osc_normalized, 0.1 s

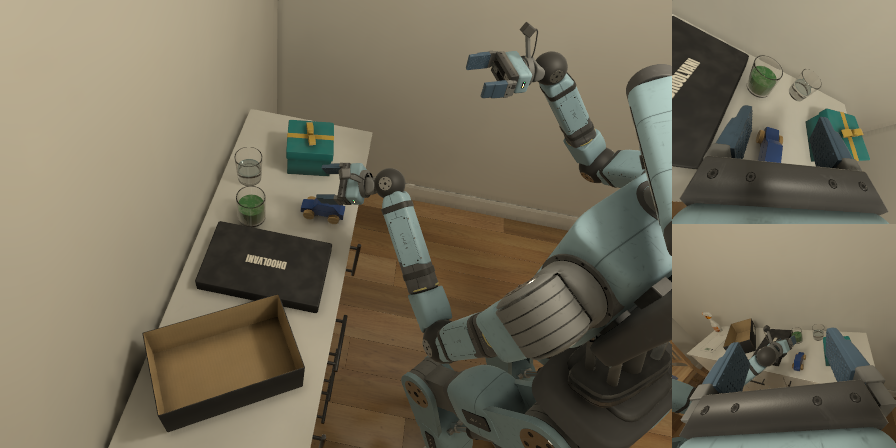R 553 -65 1276, 41 91 -7, 91 -41 -2, 94. L 659 268 982, 72 58 -39, 69 -64 32, 72. Camera -43 842 2021, 45 -40 -80, -57 -82 9

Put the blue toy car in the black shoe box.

[0.000, -0.001, 0.000, 0.000, 0.000, 0.000, -1.00, -0.013, -0.074, -0.067, -0.008, 0.112, -0.014, -0.53]
